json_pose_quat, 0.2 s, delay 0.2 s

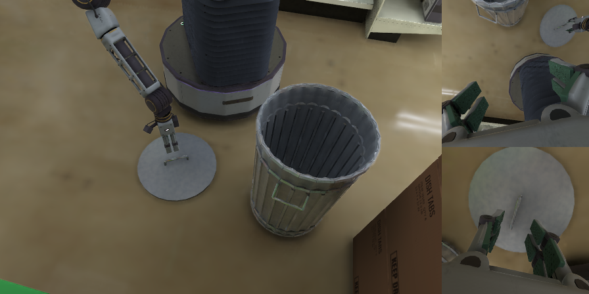R 438 -321 159, 14 5 -99, -99 -5 -14, 50. L 376 133 748, 0 0 -100, 0 -100 0, 112. Camera 1224 -308 1272, -54 14 -83, 23 97 1
{"right": {"position": [0.438, -0.321, 0.159], "rotation": [0.066, -0.725, 0.685, -0.031], "gripper": 0.050}, "left": {"position": [0.376, 0.133, 0.748], "rotation": [0.001, -1.000, 0.001, 0.001], "gripper": 0.112}}

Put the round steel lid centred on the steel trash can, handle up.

{"right": {"position": [0.439, -0.319, 0.145]}}
